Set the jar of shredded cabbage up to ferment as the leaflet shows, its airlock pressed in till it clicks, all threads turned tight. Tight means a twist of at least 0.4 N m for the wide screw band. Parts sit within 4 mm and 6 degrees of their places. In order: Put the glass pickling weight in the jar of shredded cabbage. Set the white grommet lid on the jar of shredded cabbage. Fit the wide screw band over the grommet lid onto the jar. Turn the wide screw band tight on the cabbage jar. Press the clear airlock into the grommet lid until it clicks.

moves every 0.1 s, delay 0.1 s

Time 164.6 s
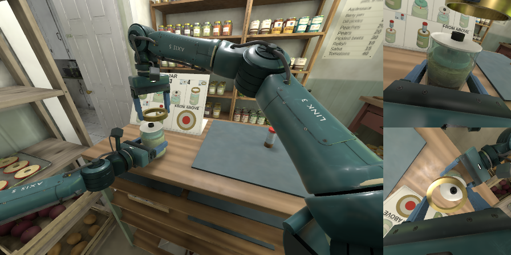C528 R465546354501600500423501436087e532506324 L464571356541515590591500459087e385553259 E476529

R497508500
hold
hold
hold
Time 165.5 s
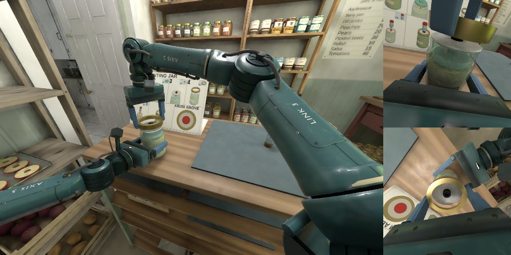C528 R462554353500600500424500435087e532510325 L464571356541515590591499459087e385553258 E476529

R500508500
R500504500
hold
hold
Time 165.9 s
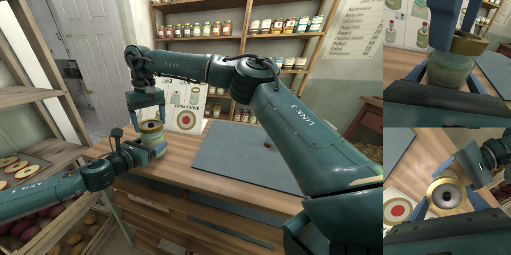C528 R462556353500600500424500435087e532511326 L464572356541515590591499459087e385553259 E476529

R500503500500521500500
R500503500499543500500e499494497
R500503500499552500500
R500503500499553500500
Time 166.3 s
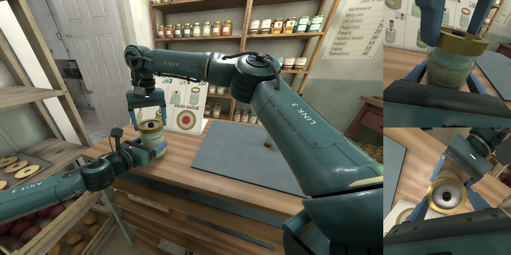C528 R462556353500600500405500468087e532509325 L464571356541515590591499459087e385553259 E476529

R500503500499554500500
R500503500499554500500
R499503500499553500500e498492495
R499503500499553500500
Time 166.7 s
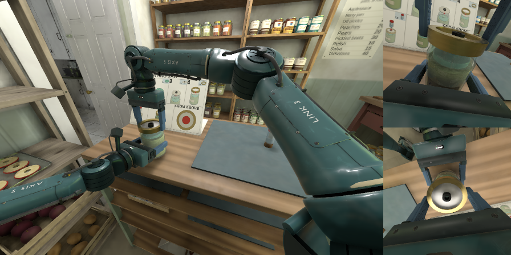C528 R462556353500600501410500544087e532507324 L464571356541515590591499459087e385553259 E476529

R499502500499554500500
R499502500499554500500
R499502500499554500500
R499502501499553501500e498493495
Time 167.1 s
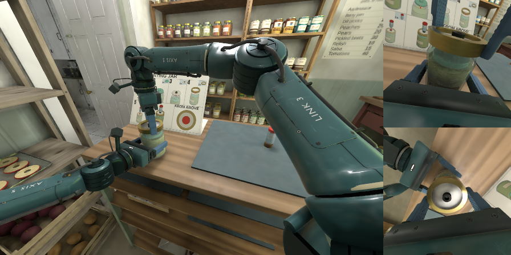C528 R462557353500600501466500594087e531504322 L464571356541516590591499458087e385553259 E476529

R498502501499553501500
R498502501499554501500
R498502501499554501500
R498502501499554501500
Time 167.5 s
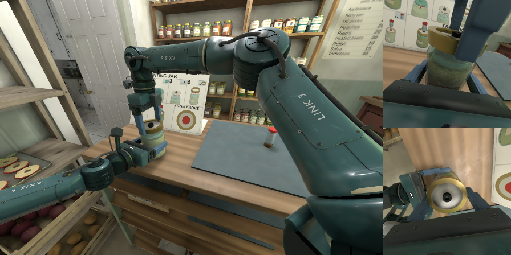C528 R462557353501600501550499587087e530500319 L464571356541516590591499458087e385553259 E476529

R498502501499554501500
R498502501499553501500e499499499
R499502502499553501500e501502502
R499502502499554502500
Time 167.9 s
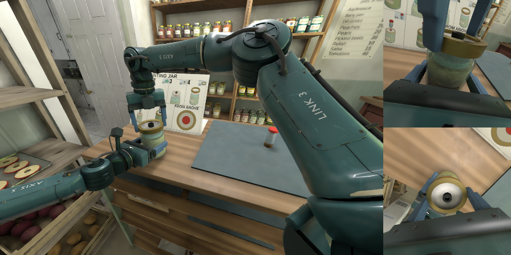C528 R462557353501600500593499536087e529499318 L464572356541516590591499458087e385553259 E476529

R499502502500554502500e502502502
R499502502500554501500
R499502502500554501500e502503502
R499502502500554501500
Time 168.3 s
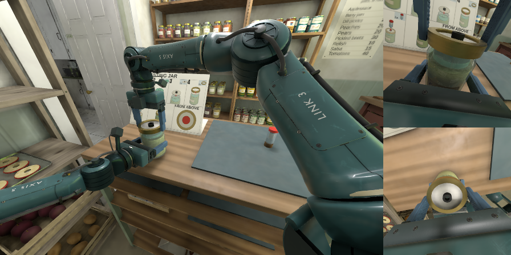C528 R462557353501600500592499460087e528499318 L464571356541516590591500458087e385552259 E476529

R499502502500553501500e502501502
R500502502500554501500
R500502502500554501500
R500502502501550501500
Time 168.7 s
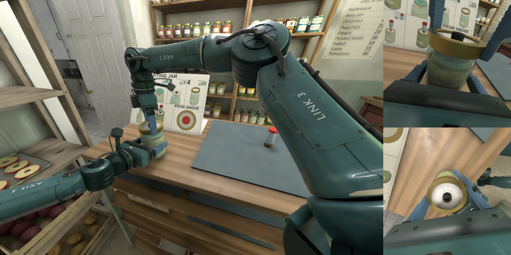C528 R462557353500600499537499407087e529499318 L464572356541516590591500458087e385553259 E476529

R500502502501532500500
hold
hold
hold
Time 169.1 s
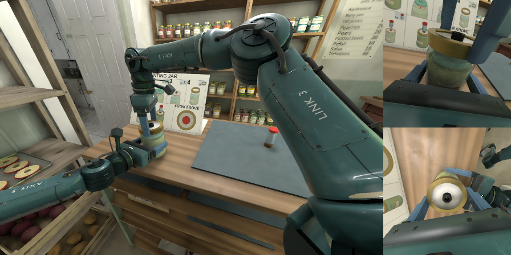C528 R462558353500600499501499400087e528497316 L464572356541516590591499458087e385553259 E476529

R500500500500500500500
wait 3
R500500500500500500512
hold
hold
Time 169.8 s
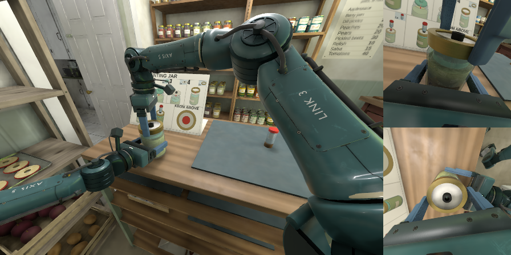C528 R462558353500600499501499400097e528497316 L464572356541516590591499458087e385553258 E476529

hold
R500500501501492500500
R501501501501472500500
R501501501500454500500
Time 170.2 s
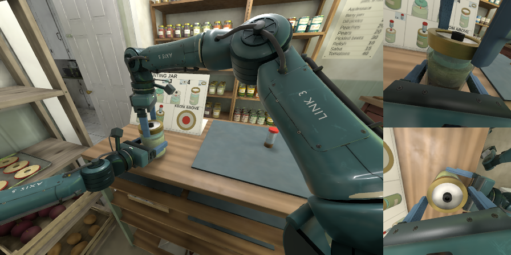C528 R462558353500600500511500401099e528497316 L464572356541515590591499459087e385553258 E476529

R500501500500446500500
R500500500501445501500
R501500500501445500500
R500500500500445500500
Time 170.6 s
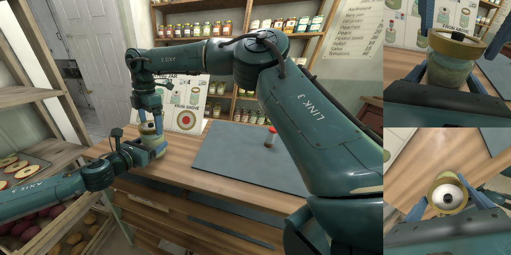C528 R462558353500600500578500437099e530501320 L464572356541516590591499459087e385553258 E476529

R500500500500445500500e501507505
R500500500501445500500
R500500500501444500500
R500500500500444500500
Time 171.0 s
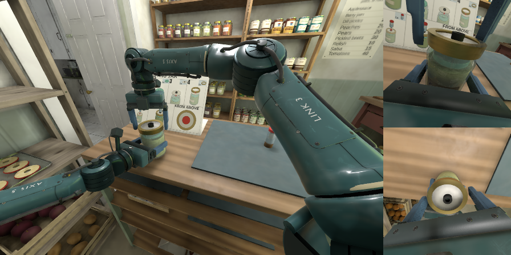C528 R462558353500600500597500523099e531505323 L464571356541516590591499459087e385553258 E476529

R500500500500445500500
R500500500501445500500
R500500500501445500500e502505503
R500500500500445500500
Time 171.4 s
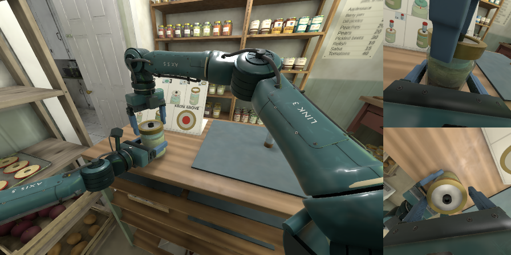C528 R462558353500600500559500581099e532508324 L464571356541516590591499459087e385553258 E476529

R500500500500445500500
R500500500500445500500
R500500500500445500500e501505502
R500500500500445500500
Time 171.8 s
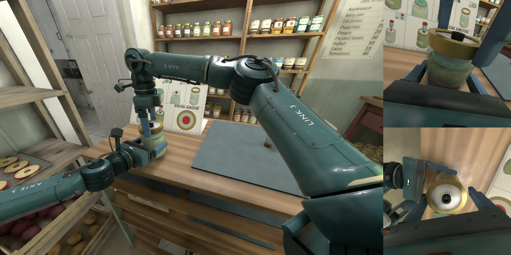C528 R462558353500600500482500598099e532511326 L464572356541516590591499459087e385553258 E476529

R500500500500445500500
R500501500501445500500
R501500500501445500500
R501500500500453500500
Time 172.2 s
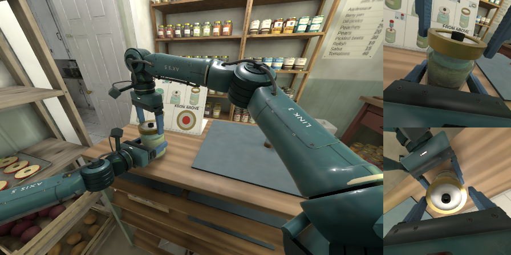C528 R462558353500600501416500555099e532513327 L464572356541516590591499459087e385553258 E476529

R500500500500474500500
R500500500500492500500
hold
R500500500500500500492
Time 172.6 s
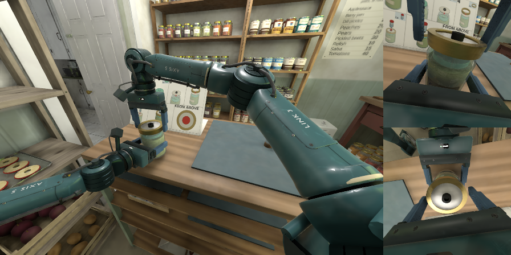C528 R462558353500600500403500524099e532515328 L464572356541516590591499459087e385553258 E476529

hold
R500500500500500500492
R500500500500501500492
R500500500500501500492
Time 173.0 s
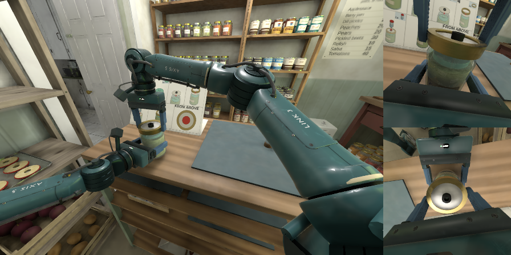C528 R462558353500600500403500524087e532515328 L464572356541516590591499459087e385553258 E476529

hold
R500500500500508500492e500496498
R500500500500527500500
R499500500499544500500
